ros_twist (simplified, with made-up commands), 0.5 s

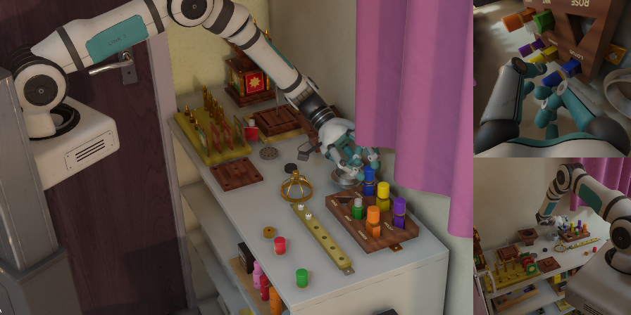R 604 -439 86, -9 -84 -53, 97 4 -24, 31, tips 0 -27 147, -22 7 87, -9 -14 111, -16 22 147, -39 -13 146. Base. Camera -594 -1286 1115, 57 61 -55, 69 -72 -8

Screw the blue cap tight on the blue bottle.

twist: {linear: {x: -0.006, y: -0.002, z: 0.001}, angular: {x: -0.01, y: 0.03, z: 0.96}}
gripper: {position: 0.033}
thumb: {thumb_x: 0.000, thumb_y: 0.000, thumb_z: 0.000}
index: {index_x: 0.000, index_y: 0.000, index_z: 0.000}
middle: {middle_x: 0.000, middle_y: 0.000, middle_z: 0.000}
ring: {ring_x: 0.000, ring_y: 0.000, ring_z: 0.000}
little: {little_x: 0.000, little_y: 0.000, little_z: 0.000}
cmd_vel: {linear: {x: 0.000, y: 0.000}, angular: {z: 0.000}}
